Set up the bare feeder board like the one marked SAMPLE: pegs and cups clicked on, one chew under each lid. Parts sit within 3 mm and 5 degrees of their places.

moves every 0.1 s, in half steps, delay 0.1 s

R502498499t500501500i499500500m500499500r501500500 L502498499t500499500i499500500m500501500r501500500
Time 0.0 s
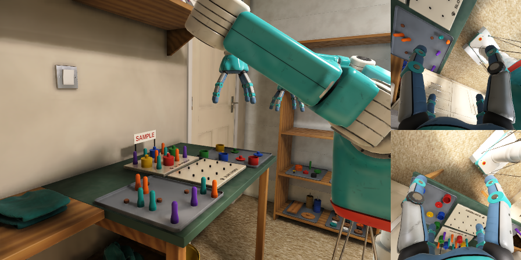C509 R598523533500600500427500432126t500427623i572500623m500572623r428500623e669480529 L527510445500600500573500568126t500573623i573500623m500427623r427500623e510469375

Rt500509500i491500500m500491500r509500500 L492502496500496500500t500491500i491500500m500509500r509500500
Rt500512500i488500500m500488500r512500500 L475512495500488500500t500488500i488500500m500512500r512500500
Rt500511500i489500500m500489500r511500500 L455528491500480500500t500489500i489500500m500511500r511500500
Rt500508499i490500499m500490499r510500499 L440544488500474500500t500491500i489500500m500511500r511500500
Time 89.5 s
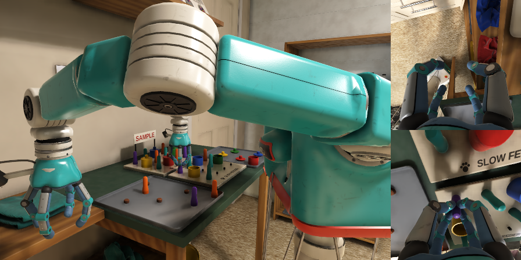C509 R485577502501600502600499506009t500490622i511500622m500512623r489500622e536508549 L437564361500600499400500493060t500537623i537500623m500463623r463500623e495495320

R502494499t500499500i501500500m500501500r499500500
Rt500498500i502500500m500502500r498500500
Rt500497499i503500499m500503499r498500499
R501494502t500497499i503500499m500503499r497500499
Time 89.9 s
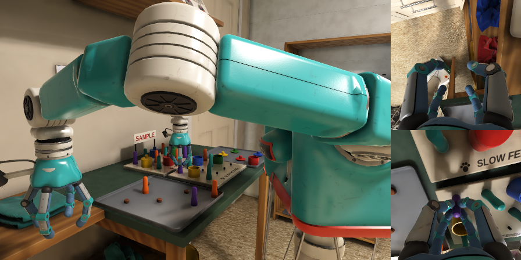C509 R485577502500600502600500506014t500487623i514500623m500515624r486500623e536507549 L438564361500600499400500493060t500537623i537500623m500463623r463500623e495495320

R501490502t500490500i509500499m500508499r490500500
R503476500t500491501i508500500r491500501
R502458496i506500501r494500502
R499438477500498500500r497500501
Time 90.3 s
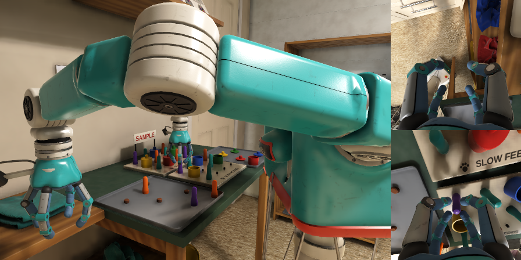C509 R484573502500600502600500506029t500479623i521500622m500521622r479500622e536507549 L438564361500600499400500493060t500537623i537500623m500463623r463500623e495495320

R495430454500496500500t500501500
R489450425500496500500t500506498i492500497m500492498r508500497
R484478404500494500500t500502500i498500500m500498501r502500500
R480502393500494500500t500506498i491500497m500492498r509500497
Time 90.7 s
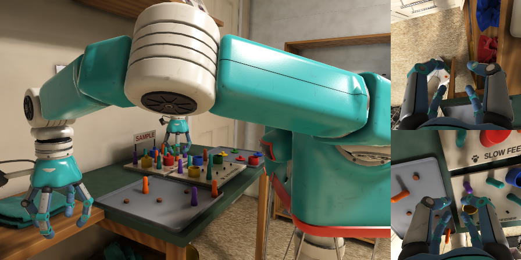C509 R482562490500600502600500509027t500481622i520500622m500520622r480500622e531503545 L438564361500600499400500493060t500537623i537500623m500463623r463500623e495495320

R480518393500494500500t500498501i502500501m500502501r498500501e429512432
R483528396498494501500
R483534399498494501500
R484540401497494500500
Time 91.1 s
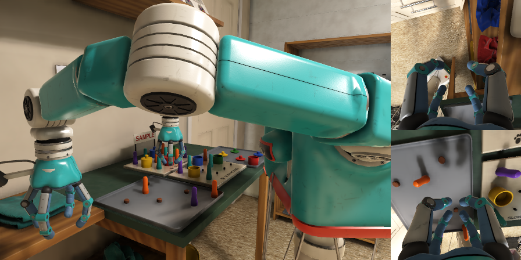C509 R477568465500600501599500514027t500480623i519500622m500520623r480500623e513507527 L438564361500600499400500493060t500537623i537500623m500463623r463500623e495495320

R484542404498492501500
R487538414498494501500
R489530428498494501500
R492522447
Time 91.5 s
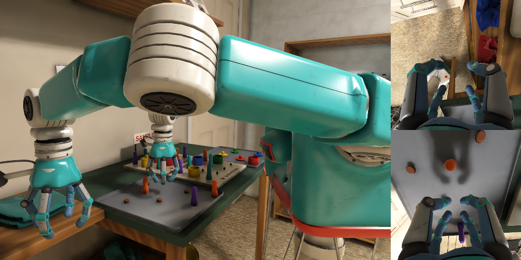C509 R474577446500600500598500519028t500480623i520500623m500521623r480500623e504514511 L438564361500600499400500493060t500537623i537500623m500463623r463500623e495495320

R494514465500496500500
R499508483
hold
R501500502
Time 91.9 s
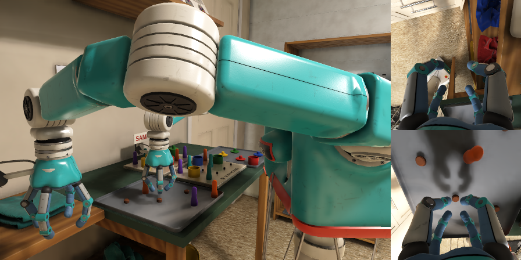C509 R473579441500600500598500520028t500480623i520500623m500521623r480500623e502515506 L438564361500600499400500493060t500537623i537500623m500463623r463500623e495495320

hold
hold
hold
R502508499498498501500
R502520499
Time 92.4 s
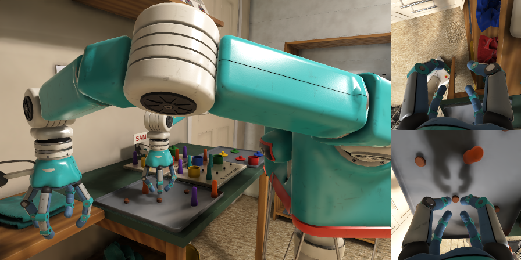C509 R473580442500600500598500521028t500480623i520500623m500521623r480500623e502516507 L438564361500600499400500493060t500537623i537500623m500463623r463500623e495495320

R502532499
R502536499
R503532500
R501520502
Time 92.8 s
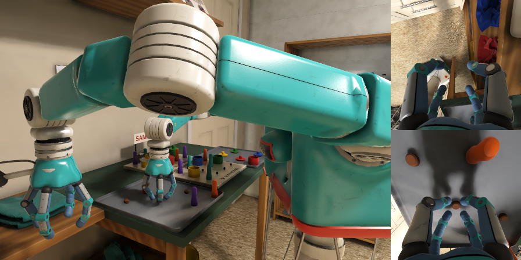C509 R473587441500600500598500521028t500480623i520500623m500521623r480500623e502519506 L438564361500600499400500493060t500537623i537500623m500463623r463500623e495495320

R500508500
hold
Rt500505500i496500500m500496500r504500500
hold
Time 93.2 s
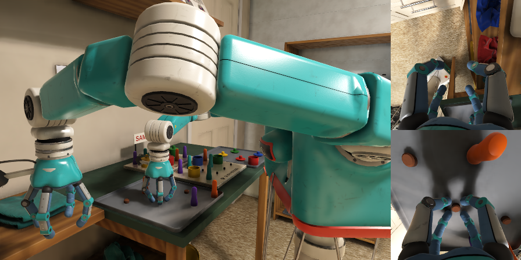C509 R473588441500600499598500521028t500480623i520500623m500521623r480500623e502520506 L438564361500600499400500493060t500537623i537500623m500463623r463500623e495495320

R503506500
Rt500505500i496500500m500496500r504500500
Ri496500501m500497501r504500501
Rt500504501m500497501
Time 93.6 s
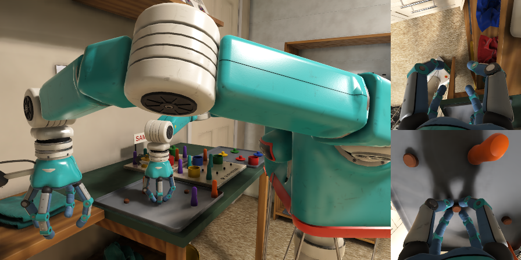C509 R472588441499600499598501521018t500486623i516500623m500517622r484500623e502520506 L438564361500600499400500493060t500537623i537500623m500463623r463500623e495495320

Rt500504500i496500500m500496500r504500500
Rt500500499i501500500m500501500r505500500
Rt500504497i494500497m500495497r506500497
Rt500507496i489500495m500489495r510500495
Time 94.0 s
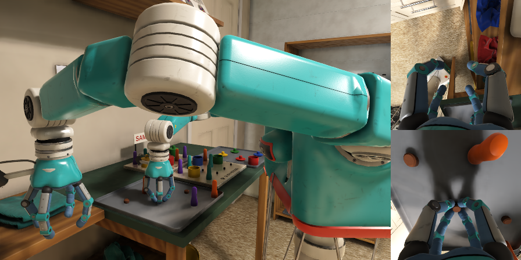C509 R473588441499600499598501521015t500488623i514500623m500515623r487500623e502520506 L438564361500600499400500493060t500537623i537500623m500463623r463500623e495495320

Rt500511495i484500492m500485492r514500492
hold
Rt500509495i486500493m500486493
hold
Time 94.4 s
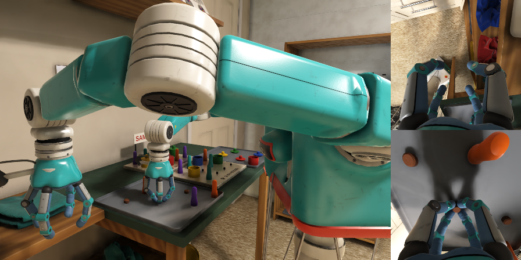C509 R473588441499600499598501521011t500490622i513500622m500514622r488500622e502521506 L438564361500600499400500493060t500537623i537500623m500463623r463500623e495495320

hold
R504486505
R505468512
R512458539500498500500
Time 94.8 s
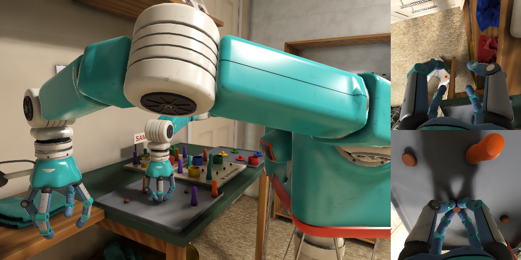C509 R473587442500600500598500521011t500490622i513500622m500514622r488500622e503520506 L437565361500600499400500493060t500537623i537500623m500463623r463500623e495495320

R524460569500496500500
R531462589500494500500
R533462595500492500500
R533462595500492500500
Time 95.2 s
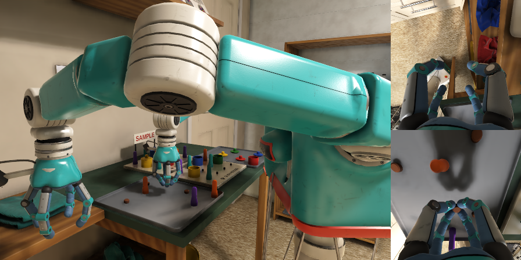C509 R479578459499600500597501525011t500490622i513500622m500514622r488500622e510513524 L437564361500600499400500493060t500537623i537500623m500463623r463500623e495495320

R533464595502492499500
R533466598502494499500e563464575
R533466598500494500500
R533468598500492500500
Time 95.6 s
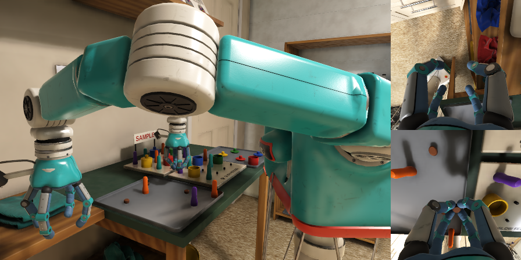C509 R485571478500600500596500530011t500490622i513500622m500514622r488500622e520508536 L437564361500600499400500493060t500537623i537500623m500463623r463500623e495495320

R533472598502492499500
R532476599502492499500
R533480601500492500500t500508496i485501492m501486493r513501493
R534482602500494500500
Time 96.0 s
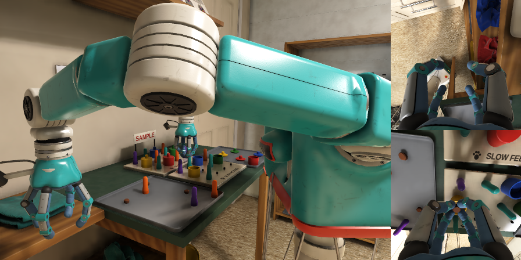C509 R492566501500600500593500536011t500490622i513500622m500514622r488500622e543501552 L437564361500600499400500493060t500537623i537500623m500463623r463500623e495495320

R536488601502494499500
R534500599502492499500
R532510596500492500500
R527524582500494500500
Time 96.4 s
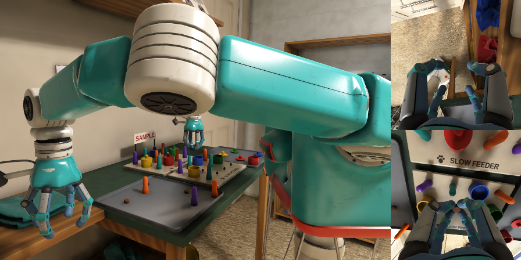C509 R499565520500600500592500540011t500489622i513500622m500514622r488500622e557498557 L438564361500600499400500493060t500537623i537500623m500463623r463500623e495495320

R522534563501494502500
R512536539501494502500i486501492m501486493r513501493
R506530519500494500500i486501492m501486493r513501493
R502518506i486501492m501486493r513501493
